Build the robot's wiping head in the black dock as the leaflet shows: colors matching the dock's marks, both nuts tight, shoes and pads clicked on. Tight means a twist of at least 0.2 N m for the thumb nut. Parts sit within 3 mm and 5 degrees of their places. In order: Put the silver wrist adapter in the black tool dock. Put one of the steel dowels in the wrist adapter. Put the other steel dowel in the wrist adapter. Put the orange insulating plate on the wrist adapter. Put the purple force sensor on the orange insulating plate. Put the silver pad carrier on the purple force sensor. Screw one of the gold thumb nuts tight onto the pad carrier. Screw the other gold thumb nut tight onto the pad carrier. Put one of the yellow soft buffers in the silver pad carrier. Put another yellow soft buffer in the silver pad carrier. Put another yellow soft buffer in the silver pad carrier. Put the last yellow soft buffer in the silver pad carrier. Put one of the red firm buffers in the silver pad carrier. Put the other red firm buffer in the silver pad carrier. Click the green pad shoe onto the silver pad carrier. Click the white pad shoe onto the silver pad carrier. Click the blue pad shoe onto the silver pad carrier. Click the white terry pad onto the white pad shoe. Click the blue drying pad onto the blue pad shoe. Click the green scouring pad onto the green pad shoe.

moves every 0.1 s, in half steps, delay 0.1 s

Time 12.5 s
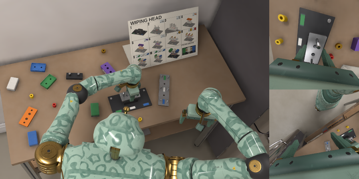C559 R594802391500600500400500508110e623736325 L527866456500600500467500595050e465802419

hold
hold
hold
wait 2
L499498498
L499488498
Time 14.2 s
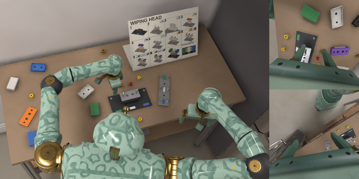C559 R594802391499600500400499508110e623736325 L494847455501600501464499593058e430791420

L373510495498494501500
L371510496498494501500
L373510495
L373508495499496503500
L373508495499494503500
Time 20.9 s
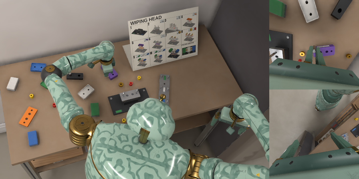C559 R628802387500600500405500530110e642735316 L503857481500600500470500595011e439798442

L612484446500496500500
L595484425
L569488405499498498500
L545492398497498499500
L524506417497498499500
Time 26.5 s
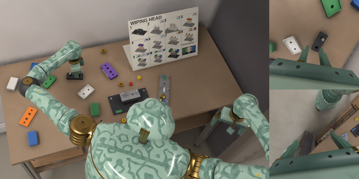C559 R628802387500600500405500530110e642736316 L447862485500600500474500596034e414797421

L475506512
hold
hold
hold
hold
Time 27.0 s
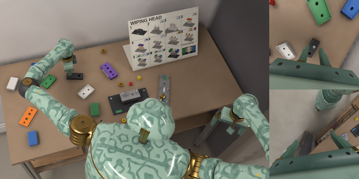C559 R628802387500600500405500530110e642736316 L444863486500600500474500597034e414797421

L503516501
L504534500
L503542501501502502500
L501534502
L500520500
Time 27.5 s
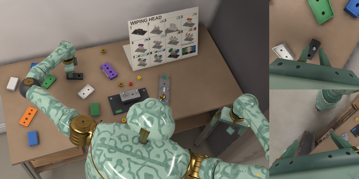C559 R628802387500600500405500530110e642736316 L444869487500600500475500597034e416800422

L502506499502500499500
hold
L499498498500500500466
hold
hold
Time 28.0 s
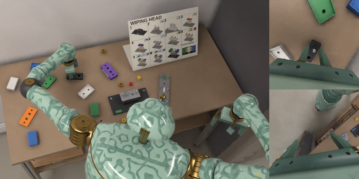C559 R628802387500600500405500530110e642736316 L444871487500600501475499597016e415800422

L500500500
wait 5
L499502498
hold
hold
L506476500
L519452499
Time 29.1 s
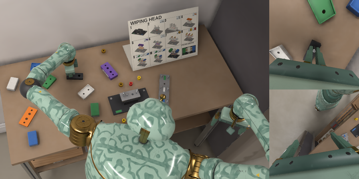C559 R628802387500600500405500530110e642736316 L445868487500600501475499597011e415800422

L556446499500498500500
L594460497e525486531
L620472497500498500500
L627480498
L624486493499496498500
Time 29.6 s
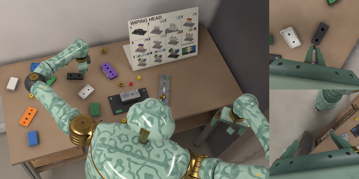C559 R628802387500600500405500530110e642736316 L468860486499600501473499596011e423797430

L623488485
L623488474499496498500
L619486464
L614488451500498500500
L610488442500498500500
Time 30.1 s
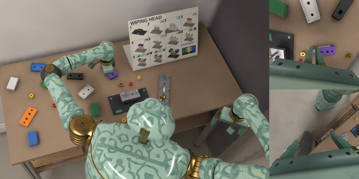C559 R628802387500600500405500530110e642736316 L502857478499600501470499595011e438796441

L607488433499496498500
L602488426
L595490427497498499500
L587498432
L568508449499498498500
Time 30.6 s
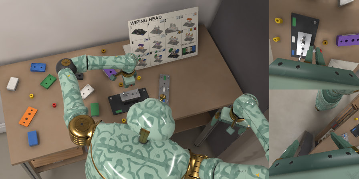C559 R628802387500600500405500530110e642736316 L525855461500600500468500595011e455794448

L542516466
L518512482
L504504494500500500500
hold
hold
hold
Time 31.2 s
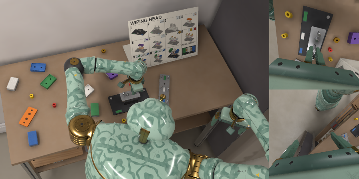C559 R628802387500600500405500530110e642736316 L531857457500600500467500594011e460795449

L501500502
L502502504
L501506502
L500508500
L499510498
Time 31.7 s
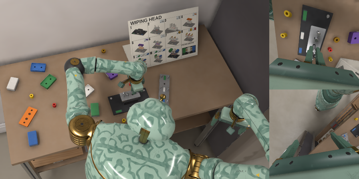C559 R628802387500600500405500530110e642736316 L531858457500600500467500595011e460796449

L499512498
L500512500
L500512500
L502510499
L500510500
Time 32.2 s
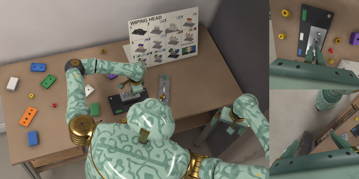C559 R628802387500600500405500530110e642736316 L531862457500600500467500595011e460798449

hold
hold
hold
L500500500
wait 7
L500500500500500500510
hold
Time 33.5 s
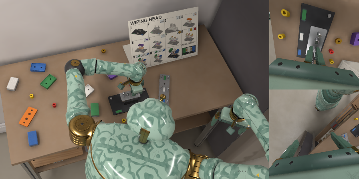C559 R628802387500600500405500530110e642736316 L531862457500600500467500595011e460798449

hold
hold
L499498498
L499482498
L500456500
L486434497502498499500
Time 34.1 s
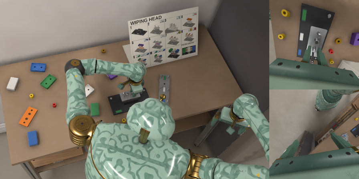C559 R628802387500600500405500530110e642736316 L531860457500600500467500594021e460795449

L461424490500494500500
L430444481500490500500
L399478474500486500500
L382508470498482501500
L377518468498478501540
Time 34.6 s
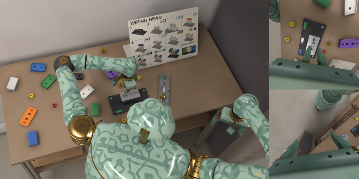C559 R628802387499600500405499530110e642736316 L515847453501600501460499592021e440788443

L379522467498476501540
L380522469498476501540
L381524468498476501513
L381524468498474501500
L381522468499474503500
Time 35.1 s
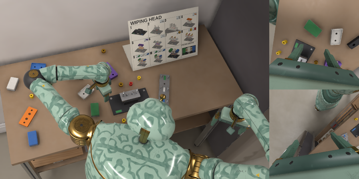C559 R628802387499600500405499530110e642736316 L485853446502600501442500581072e413792420

L381522468499474503500
L381522468498474501500
L382522470498472501500
L382522470501472502500
L382522470501474502500e477496380
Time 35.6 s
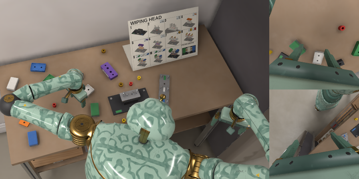C559 R628802387500600500405499530110e642736316 L454858438501600500424501565072e399791388

L382522470498476501500e487500389
L382522470498476501500e496502400
L382522470501476502500e503500412
L382520470501478502500e507502422
L384520469501480502500e509504438
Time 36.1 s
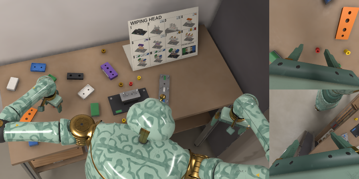C559 R628802387500600500405499530110e642735316 L424864430501600501412501547072e398792363

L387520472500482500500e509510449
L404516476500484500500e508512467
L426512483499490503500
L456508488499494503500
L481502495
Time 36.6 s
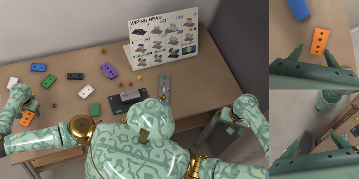C559 R628802387500600500405500530110e642736316 L399869424501600500406501535072e400793354

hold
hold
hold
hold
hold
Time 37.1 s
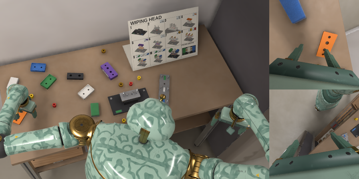C559 R628802387500600500405500530110e642736316 L398869423501600500406501534072e400793354

hold
hold
L481498506
L459496510
L441494513501502502500e497508514
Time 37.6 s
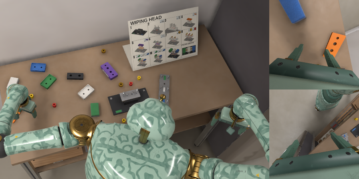C559 R628802387500600500405500530110e642736316 L396869424501600500406501534072e399793355

L432494514501504502500e497512514
L441494513
L454496510
L476498505
L493498503
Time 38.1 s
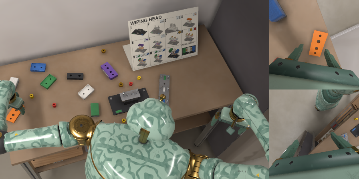C559 R628802387500600500405500530110e642736316 L382868427501600500407500536072e398795359

hold
hold
L495518498
L491536495
L492542497e500520506
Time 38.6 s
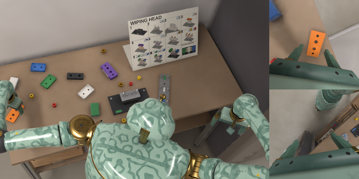C559 R628802387500600500405500530110e642736316 L380872427500600500407500536072e398796360

L495536498
L499522498
hold
hold
L500500500500500500460
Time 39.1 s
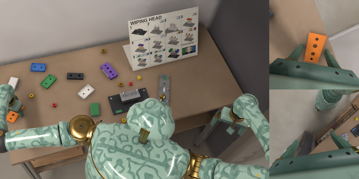C559 R628802387500600500405500530110e642736316 L380876427500600500407500536072e399798361

L500500500500500500460
L500500500501500502460
L500500500501500502490
L500500500500500500490
L500500500500500500490
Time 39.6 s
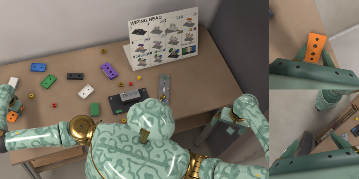C559 R628802387500600500405500530110e642736316 L380876427500600500407500536049e398798361

hold
hold
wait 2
L510478503
L525456509500504500500
L560450519500508500500
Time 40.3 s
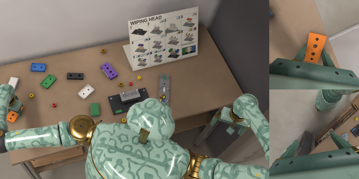C559 R628802387500600500405500530110e642736316 L381873427499600501407499536049e398796360

L589460529499512498500e497488514
L608470536499516498500e495488526
L613476538499518498500e495492541
L615480538499518498500e495492547
L615482540499520498500e496494560
